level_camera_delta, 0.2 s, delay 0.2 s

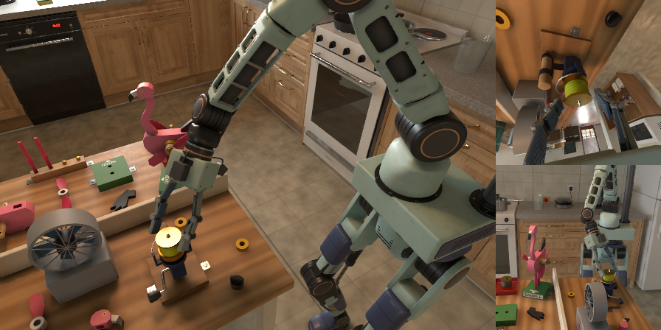R -178 587 459, -35 77 -53, 83 0 -55, 74. Base. Camera 761, -1 65 76, 100 1 0

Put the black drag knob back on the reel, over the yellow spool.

R514455513502495499500 B500500500
